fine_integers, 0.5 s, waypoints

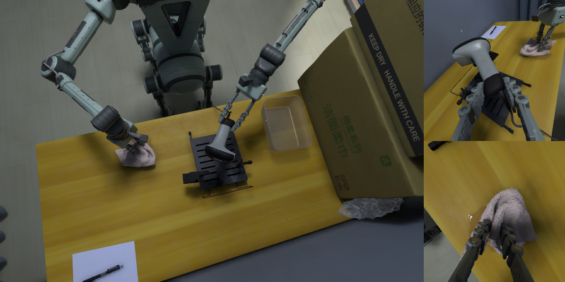R 612 -271 41, 12 12 -99, 71 -70 0, 22. L 641 63 188, 53 -62 -58, -79 -61 -7, 39. Camera 855 -126 886, -22 16 -96, 26 96 10
61189,-27050,4105,-28339,-11797,-2475,2233,64078,6334,18817,22463,-11538,12030,3909

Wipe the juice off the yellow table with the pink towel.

60991,-26703,4003,-28252,-11827,-2638,1322,64163,6409,18804,22435,-11523,12085,3019
